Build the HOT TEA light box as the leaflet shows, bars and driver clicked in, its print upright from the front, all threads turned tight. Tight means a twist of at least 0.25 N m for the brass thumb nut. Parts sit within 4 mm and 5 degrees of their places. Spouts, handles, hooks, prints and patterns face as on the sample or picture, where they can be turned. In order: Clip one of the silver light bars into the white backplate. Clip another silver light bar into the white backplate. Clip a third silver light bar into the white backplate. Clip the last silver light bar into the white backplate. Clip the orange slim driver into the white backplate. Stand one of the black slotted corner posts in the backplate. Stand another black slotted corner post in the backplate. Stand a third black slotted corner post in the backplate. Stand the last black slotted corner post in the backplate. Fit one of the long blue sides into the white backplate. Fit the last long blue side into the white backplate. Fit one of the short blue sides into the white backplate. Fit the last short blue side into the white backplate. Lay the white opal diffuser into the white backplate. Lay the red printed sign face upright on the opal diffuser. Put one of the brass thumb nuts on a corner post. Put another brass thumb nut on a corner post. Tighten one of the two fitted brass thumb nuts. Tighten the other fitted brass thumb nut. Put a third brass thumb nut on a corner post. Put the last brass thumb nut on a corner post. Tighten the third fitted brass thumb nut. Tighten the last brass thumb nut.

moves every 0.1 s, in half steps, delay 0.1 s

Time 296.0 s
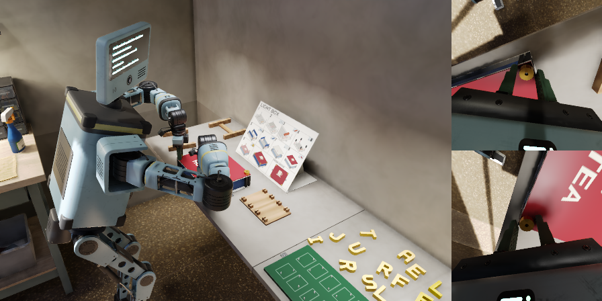C531 R482725553498600501532499595034e495672476 L445724614500600500495500600035e399663675

R500500500500390498500 L498500500500392500500
R500500500500386500500 L500500500500390500500
R500500500500388500500 L500500500500390500500
R500500500502388500500 L500500500500388500500e500498500
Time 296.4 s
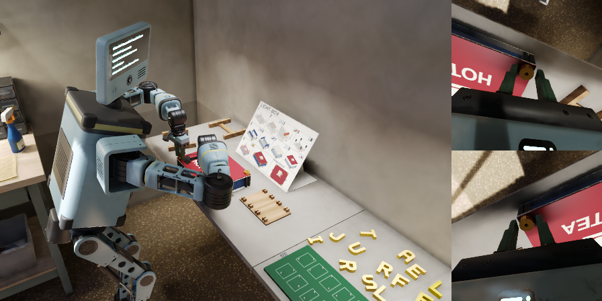C531 R482725553499600501454499589034e496671477 L445724614500600500426500567035e399664675

R500500500502388500500 L500500500500390500500
R500500498500388498500e500492500 L500498500500390500500
R500500500500386498500 L500500498500388500500
R500500500500386498500 L500500500500388500500
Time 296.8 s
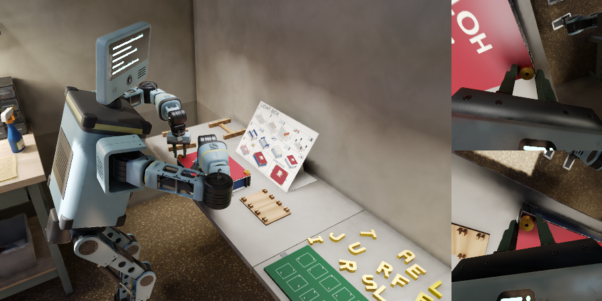C531 R482725553499600501404499527034e496671477 L445724614500600500400500492035e399664675

R500502500500386500500 L500502500500388500500
R500500500500386500500e502492500 L500500500500388500500e500500500
R500500500500386500500 L500500500500390500500
R502498500502386498500 L500498500500390500500
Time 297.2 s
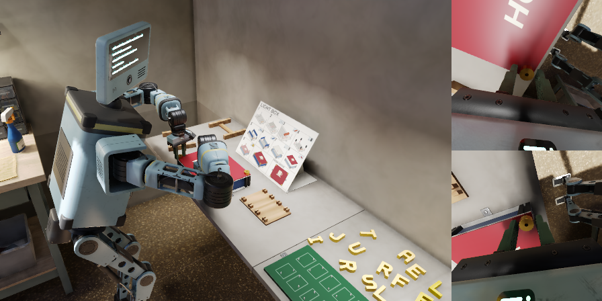C531 R482725553499600500415499447034e496670477 L445724614500600500438500422035e399665675

R500500500502386500500 L500500500500388500500
R500500500500388500500e500494500 L500500500500388500500e500500500
R500500500500388498500 L500500500500390500500
R500500500500388498500 L500500500500390500500
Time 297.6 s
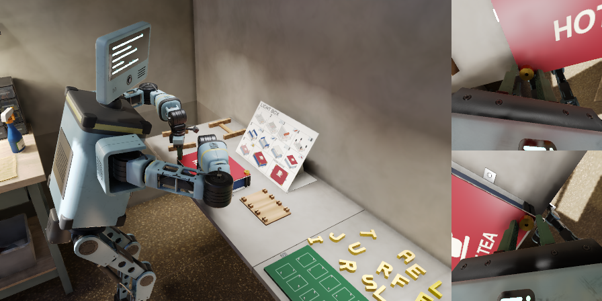C531 R482725553499600500483500401034e496669477 L445724614500600500515500401035e399665675

R500500500500388500500 L500502500500390500500
R500498500500388500500e502492500 L500500500500390500500e500500500
R500500500500386500500 L500500500500388500500
R500500500500396500482 L500498500500398500481
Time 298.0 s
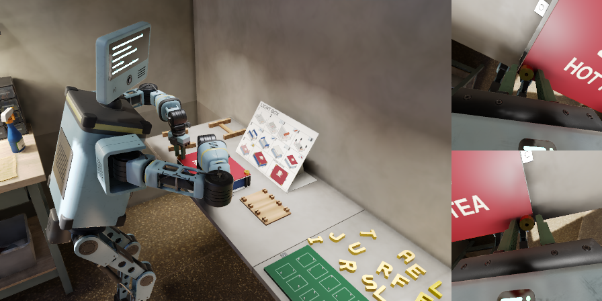C531 R482725553500600500561500421034e496669477 L445724614501600500582499443035e399666675

hold
R500500500500502500500 L500500500502502500500
R500500500500556500500 L500500500500558500500
R500500500500592500500e500498500 L500502500500594500500
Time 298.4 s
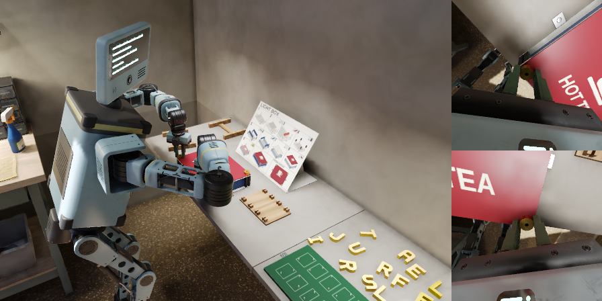C531 R482725553500600500579500439025e496669477 L445724614501600500594500465025e399667675

R500500500500608500500 L500502500500608500500
R500500500500612500500 L500502500500612500500
R500500500500612500500 L500502500500612500500e500492500
R500500500500612500500 L500502500500612500500
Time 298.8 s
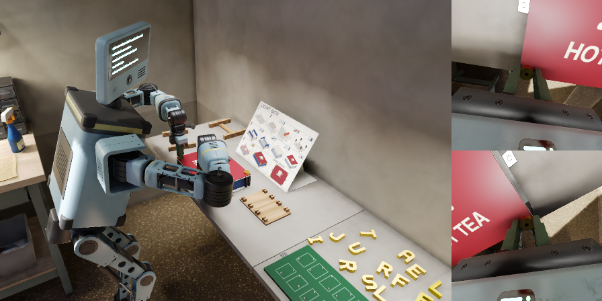C531 R482725553500600500513500401025e496669477 L445724614501600500541500409025e399666675

R500500500500612500500e500498500 L500502500500612500500
R500500500500610500500 L500502500500610500500
R500500500500612500500 L500502500500612500500
R500500500500612500500 L500502500500612500500
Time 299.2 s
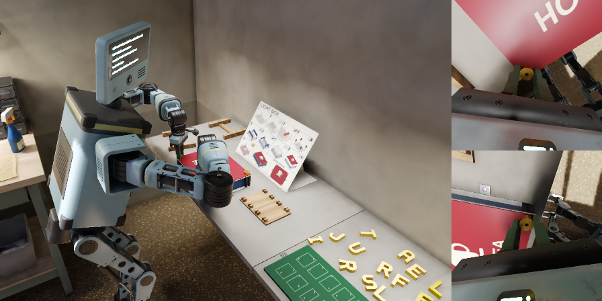C531 R482725553499600500437500423025e496669477 L445724614500600500462500408025e399665675

R500500500500612500500e500500502 L500502500500612500500e500492500
R500500500500610500500 L500502500500610500500
R500500500500610500500 L500502500500612500500
R500500500500610500500 L500502500500612500500
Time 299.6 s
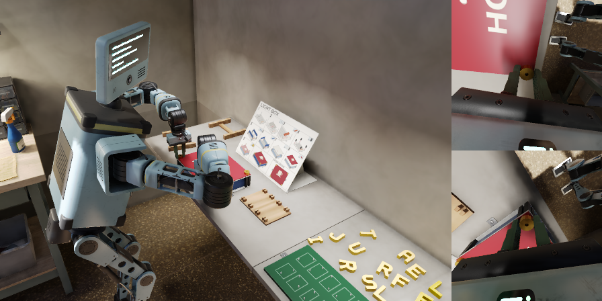C531 R482725553500600501400500494025e496670477 L445724614500600500406500465025e399664675

R500500500500610500500e500500502 L500502500500610500500
R500500500500612500500 L500502502500612500500
R500500500500612500500 L500502502500612500500
R500500500500612500500 L502502500500610500500e500494500
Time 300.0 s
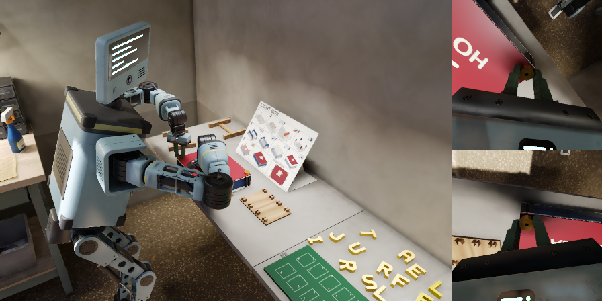C531 R482725553500600501427500568025e496671477 L445724614500600500411500545025e399664675

R500500500500612502500 L502502500500610500500
R500500500500612502500 L502502500500612500500
R500500500500610500500e502498500 L502502500500612500500
R500500500500604500500 L502502500500604500500
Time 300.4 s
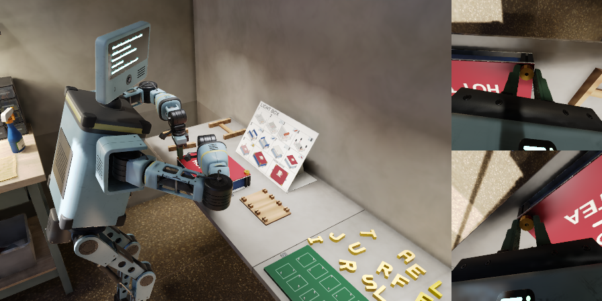C531 R482725553500600500500500600025e495672477 L445724614500600500471500596025e399663675

R500500500500566500500 L502502500500566500500
R500500500500526500500 L502500500500526500500
hold
hold
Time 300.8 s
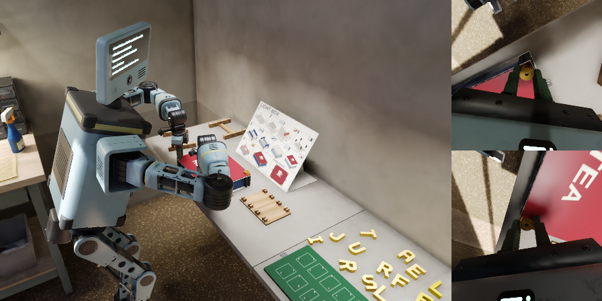C531 R482725553500600500539500592025e496672477 L445724614500600500511500599025e399664675

R500500500500488500510 L502500500500488500510e500494500
R500500500500470500509 L502500500500470500509
R500500500500438500500 L500500500500438500500
R500500500500408500500 L500502500500408500500
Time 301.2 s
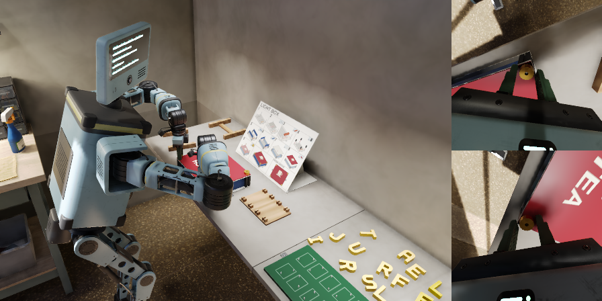C531 R482725553500600500524500597034e496672477 L445724614500600500496500600034e399663675

R500500500500392500500e500494500 L500500500500392500500e498500500
R500500500500388500500 L500500500500388500500
R500500500500390500500 L500500500500388500500
R500502500500390500500 L500502500500390500500
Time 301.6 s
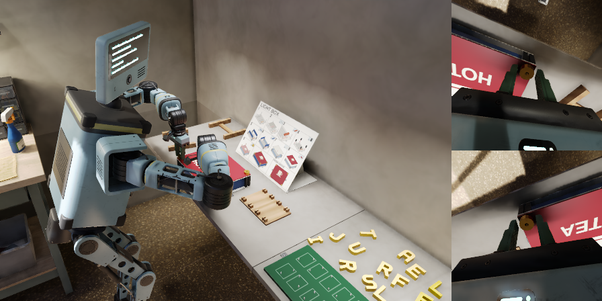C531 R482725553500600500449499586034e495671477 L445724614500600500426500568034e399663675

R500500500500388500500e502492502 L500498500500388500500e500498502
R500500500500388500500 L500500500500388500500
R500498500500388500500 L500500500500388500500
R500498500500388500500 L500500500500390498500
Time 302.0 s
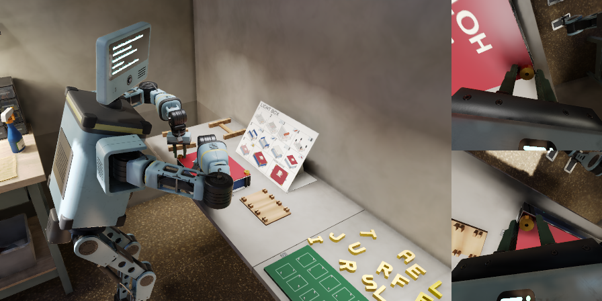C531 R482725553500600500402499521034e496671477 L445724614500600500400500492034e399664675

R500500500500388500500e500494502 L500500500500390500500
R500502500500388500500 L500500500500388500500
R500500500500390500500 L500500500500388500500e500498500
R500502500500390500500 L500502500500390500500
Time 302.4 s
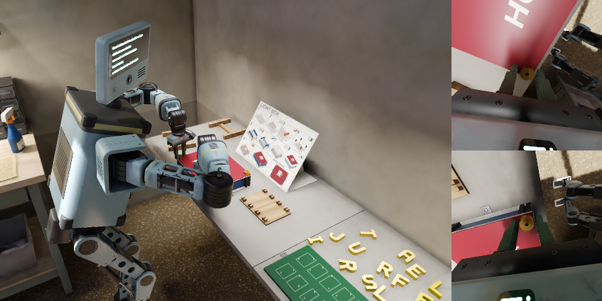C531 R482725553499600500418500442034e496670477 L445724614500600500438500422034e399665675

R500500500500388498500e500494500 L500500500500390500500
R500500500500388498500 L500500500500390500500
R500500500500388500500 L500500500500388500500
R500502500500390502500 L500500500500388500500
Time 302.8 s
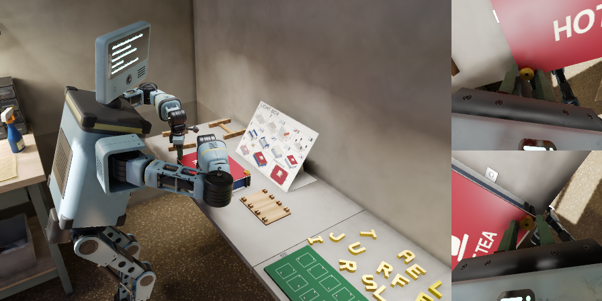C531 R482725553500600500487500401034e496669477 L445724614501600500515500401034e399665675

R500500500500390500500e502492500 L500498500500390500500e502498500
R500500500500388500500 L500500500500390500500
R500498500500390500500 L500500500500390500500
R502498500500398500482 L500500500500398500482
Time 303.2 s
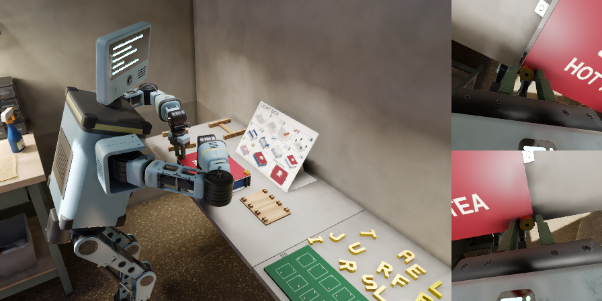C531 R482725553500600500563500422034e496669477 L445724614501600500582499443034e399666675

hold
R500500500500502500500 L500500500500502500500
R500500500500558500500e500496498 L500500500500556500500
R500500500500592500500 L500500500500592500500
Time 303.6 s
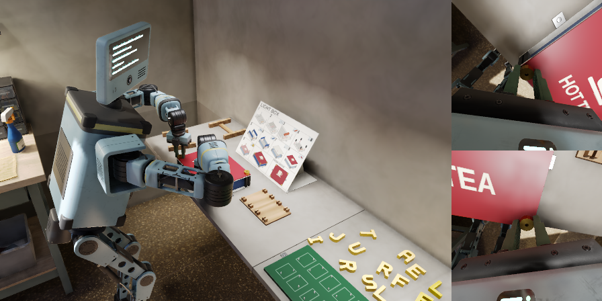C531 R482725553500600500580500440025e496669477 L445724614501600500594499465025e399667675

R500500500500608500500 L500500500500608500500e502490498
R500500500500612500500 L500500500500612500500
R500500500500612500500 L500500500500612500500
R500500500500610500500e500498500 L500500500500610500500
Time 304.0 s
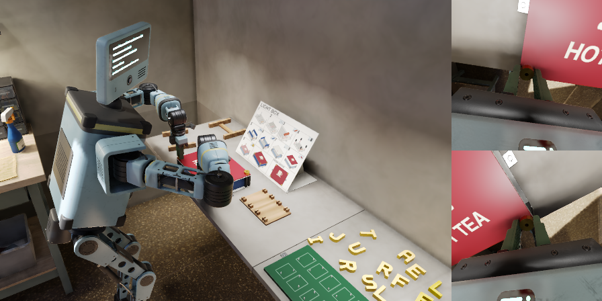C531 R482725553500600500514500401025e496669477 L445724614501600500541500409025e399666675

R500500500500610500500 L500500500500610500500
R500500500500610500500 L500500500500610500500
R500500500500612500500 L500500500500612500500e500492498
R500500500500612500500 L500500500500612500500
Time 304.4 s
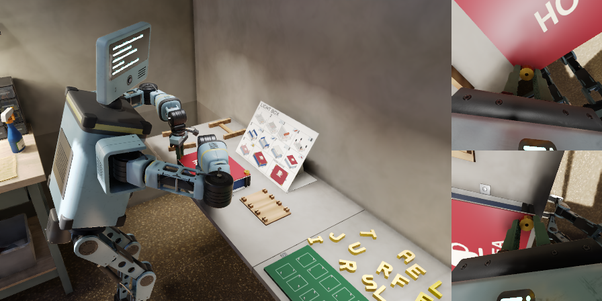C531 R482725553500600500438500422025e496670477 L445724614500600500462500408025e399666675

R500500500500612500500 L500500500500612500500
R500500500500612500500 L500500502500612500500
R500500500500612500500e500502502 L500500502500612500500
R500500500500612500500 L500500502500612500500
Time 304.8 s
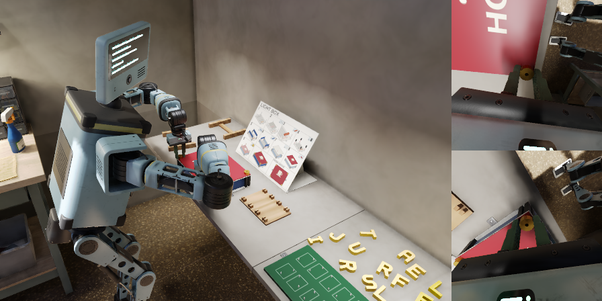C531 R482725553500600500400500492025e496671477 L445724614500600499406500465025e399665675

R500500500500612500500 L500500502500612500500e502492498
R500500500500612500500e500500500 L500500502500612500500
R500500500500610500500 L502500502500610500500
R500500500500612500500 L502500502500612500500
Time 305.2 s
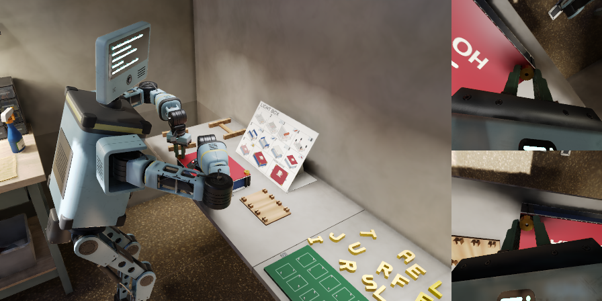C531 R482725553500600500426500567025e496671477 L445724614500600500411500545025e399664675

R500500500500612500500 L502500502500612500500
R500500500500612500500e500500500 L502500502500610500500e500494500
R500500500500612500500 L502500502500610500500
R500500500500604500500 L502500500500604500500
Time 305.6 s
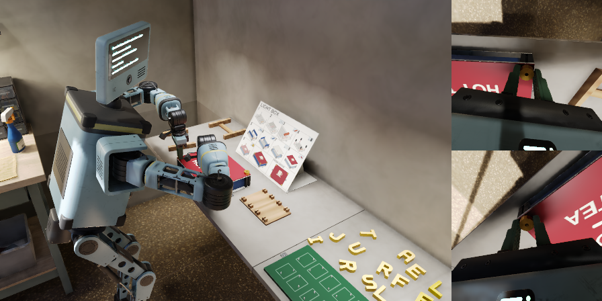C531 R482725553500600500499500600025e495672477 L445724614500600500471500596025e399663675

R500500500500564500500 L502500500500566500500
R500500500500524500500
hold
hold
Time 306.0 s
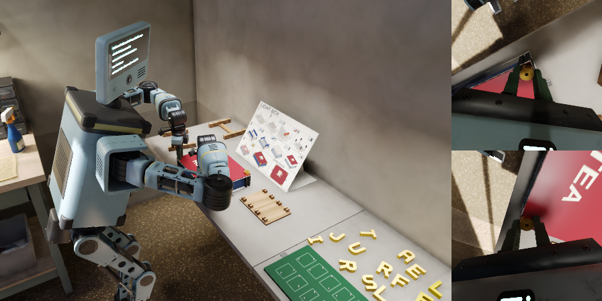C531 R482725553500600500538500593025e495673477 L445724614500600500511500599025e399663675

R500500500500488500510 L502500500500488500510
R500500500500470500500 L502500500500472500500
R500500500500438500500e502492500 L500500500500438500500
R500500500500408500500 L500500500500406500500e500498502
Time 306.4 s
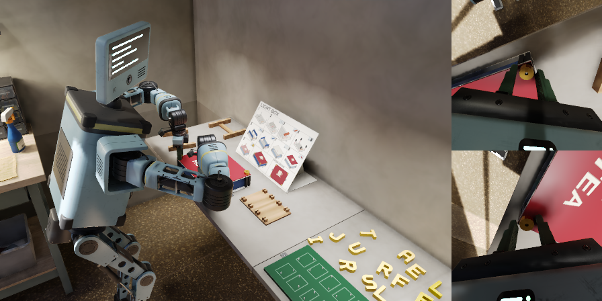C531 R482725553500600500523500597035e495673477 L445724614500600500496500600035e399663675

R500500500500392500500 L500500500500390500500
R502500500500388500500 L500500500500388500500
R500500500500390500500 L500500500500390500500
R500500500500390500500e500492500 L500500500500390498500e498500500
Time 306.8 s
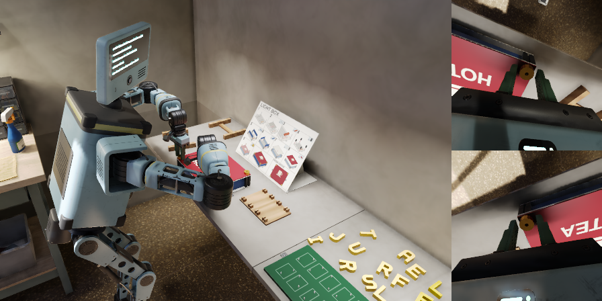C531 R482725553500600500448500585035e496672477 L445724614500600500426500567035e399664675

R500500500500388500500 L500500500500388498500
R500500500500388500500 L500500500500388500500
R500502498498390500500 L500502500500390500500e500502500
R500500500500390500500 L500500500500390500500
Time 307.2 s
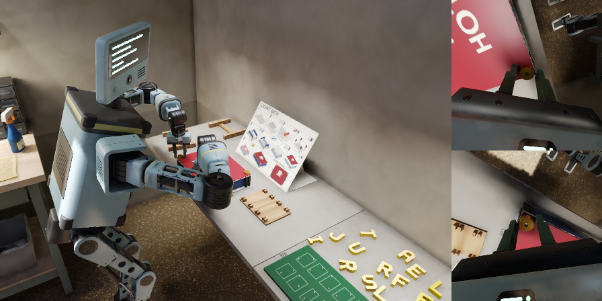C531 R482725553500600500402500520035e496671477 L445724614500600500400500492035e399664675

R500500500500388500500e502490500 L500500500500388500500
R500500500500388500500 L500500500500388500500
R500498500500388500500 L500500500500390500500e500498500
R500498500500390500500 L500498500500390500500
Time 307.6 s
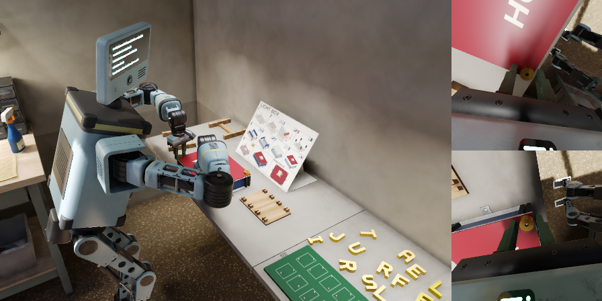C531 R482725553500600500419500442035e496670477 L445724614500600500438500422035e399665675

R500500500500390500500 L500500500500388500500
R500502500500388500500 L500502500500388500500
R500500500500388500500e500494500 L500500500500388500500
R500500500500388500500 L500500500500388500500
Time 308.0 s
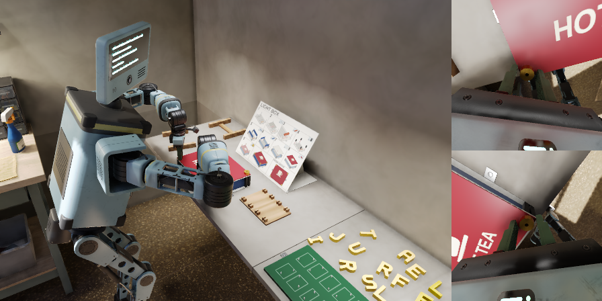C531 R482725553500600500486500401035e496670477 L445724614500600500514500401035e399666675

R500500500500388500500 L500500500500388500500e502500498
R500502500500390500500 L500500500500390500500
R500500500502390500500e500492498 L500498498500390500500
R500498500502398500481 L500500498500398500481
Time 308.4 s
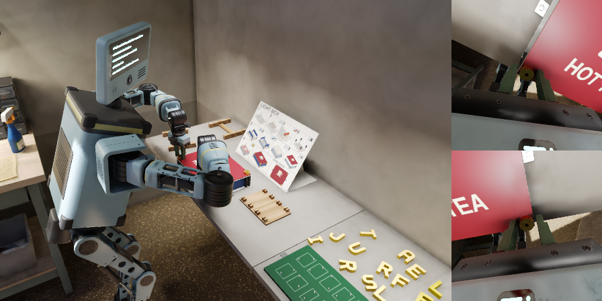C531 R482725553500600500563500422035e496669477 L445724614501600500582499443035e399666675

hold
R500500500500502500500 L500500502500504500500
R500500502500558500500 L502500500500558500500
R500500502500594500500 L502500500500592500500e500490500
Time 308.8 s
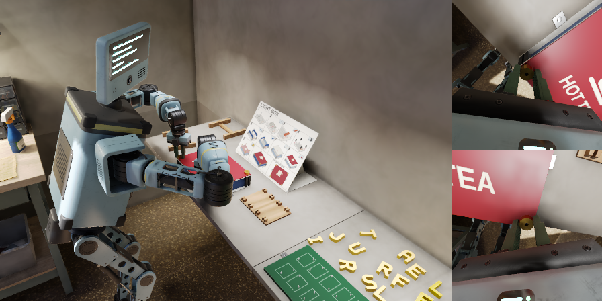C531 R482725553500600500581501441025e496668477 L445724614500600500594500465025e399667675

R502500500500608500500 L502500500500608500500
R502500500500610500500 L502500500500612500500
R502500500500610500500e500500502 L502500500500612500500
R502500500500612500500 L500500500500612500500
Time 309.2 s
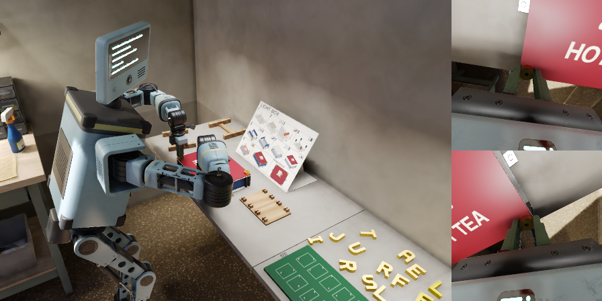C531 R482725553500600501515501401025e496669477 L445724614500600500541500409025e399666675

R502500500500612500500 L500500500500610500500
R502500500500612500500 L500500500500610500500e500492500
R502500500500612500500 L502500500500612500500
R502500500500610500500e500500500 L502500500500610500500
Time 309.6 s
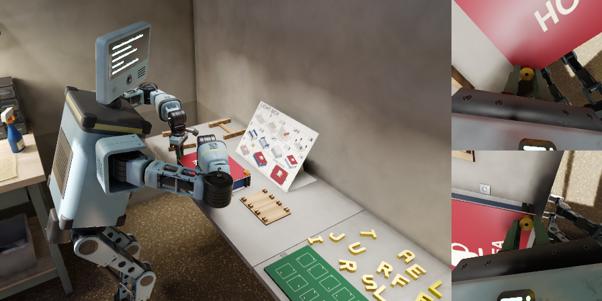C531 R482725553500600500438500422025e496670477 L445724614500600500462500407025e399665675

R500500500500612500500 L502500500500612500500
R500500498500610500500 L500500500500610500500
R500500498500612500500e500502500 L500500500500612500500
R500500498500610500500 L500500500500612500500
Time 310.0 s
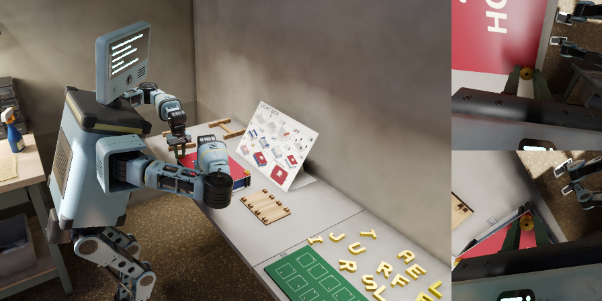C531 R482725553500600500400500492025e496671477 L445724614500600500407500464025e399665675

R500500498500612500500 L500500500500616500500e500492500
R500500498500612500500 L500500500500616500500
R500500500500612500500 L500500500500614500500
R500500500500612500500e500500498 L500500498500616500500
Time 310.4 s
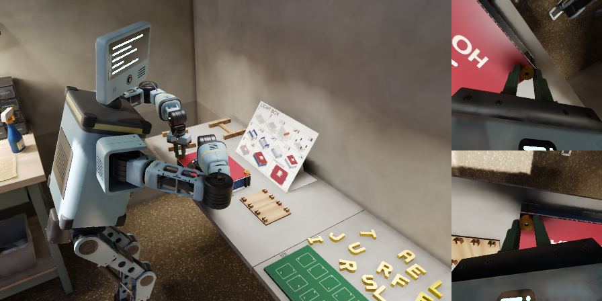C531 R482725553500600500426500567025e496671477 L445724614500600500410500543026e399664675

R500500500500612500500 L500500498500616500500
R500500500500612500500 L500500500500614500500
R500500500500610500500 L500500500500614500500
R498500500500602500500e500500498 L500500500500604500500e502492500
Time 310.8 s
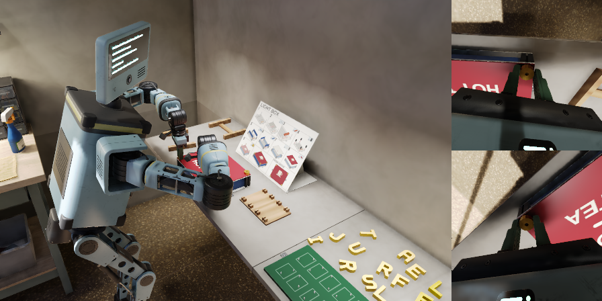C531 R482725553500600500499500600025e495672477 L445724614500600500470500595026e399664675

R500500500500568500500 L500500500500570500500
R500500500500528500500 L500500500500530500500
R500500500500508500500
hold
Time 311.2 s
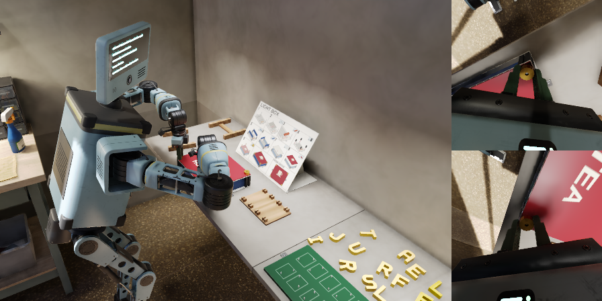C531 R482725553500600500536500593025e496672477 L445724614500600500511500599025e399663675

hold
R500500500500510500500 L500500500500506500500
R500500500500520500500 L500500500500518500500
R500500500500542500500 L500500500500540500500
R500500500500562500500 L500500500500562500500
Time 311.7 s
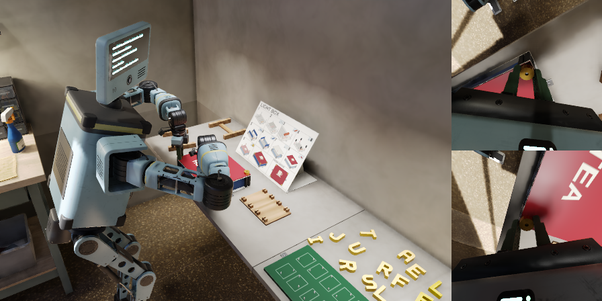C531 R482725553500600500542500591025e496672477 L445724614500600500516500599025e399663675

R500500500500572500500 L500500502500574500500
R500500500500570500500 L500500502500572500500
R500500500500546500500 L500500502502544500500
L500500502502518500500
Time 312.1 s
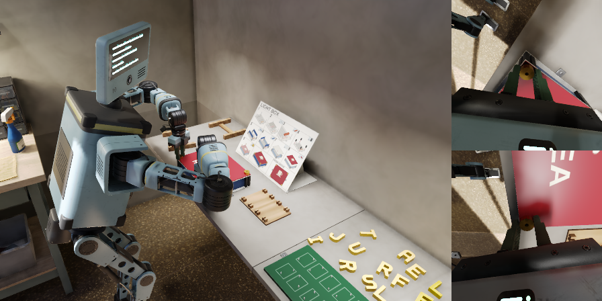C531 R482725553499600500578500563026e495674477 L445724614500600500558500581025e399663675

hold
hold
L500500500500490500510
L500500500500472500500
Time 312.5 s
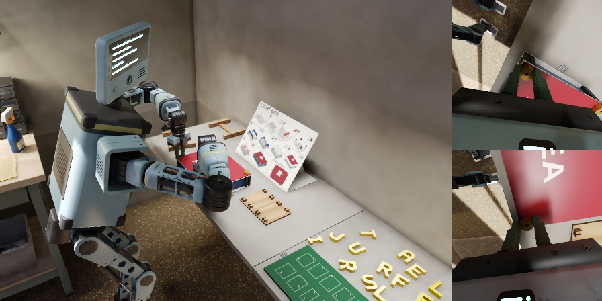C531 R482725553500600500583500556025e495674477 L445724614500600500564500577025e399663675

L500500500500438500500e500496500
L500500500500406500500
L500500500500392500500
L500500500500388500500
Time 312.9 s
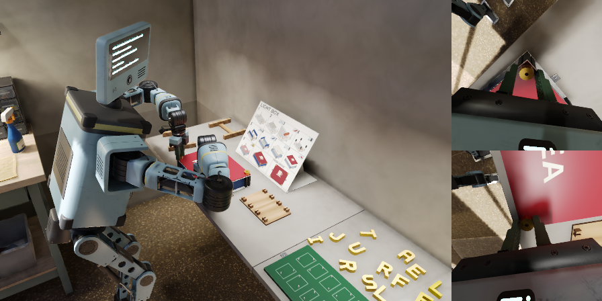C531 R482725553500600500583500556025e495674477 L445724614500600500527500596035e399663675

L500500500500388500500e500498500
L500500500500386500500
L500500500500388500500
L500500500500388500500
